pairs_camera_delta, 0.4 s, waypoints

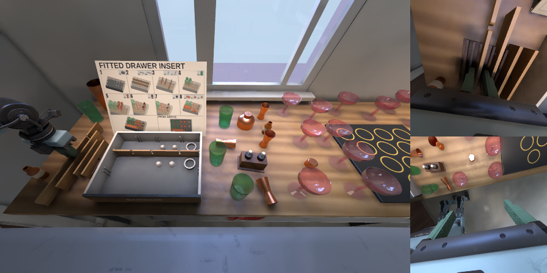R 413 5 147, 0 61 79, 100 0 0, 110. L -494 70 513, -1 62 78, 100 6 -4, 19. Base. Head 0 52. Camera 493, 0 -62 -79

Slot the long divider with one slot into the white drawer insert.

R: position x=+0 y=+0 z=+0 | L: position x=+0 y=+0 z=+0 rotation rx=+0.0 ry=+0.4 rz=-0.3 grip=-19 | base forward=+0 left=+0 turn_left=+0.0
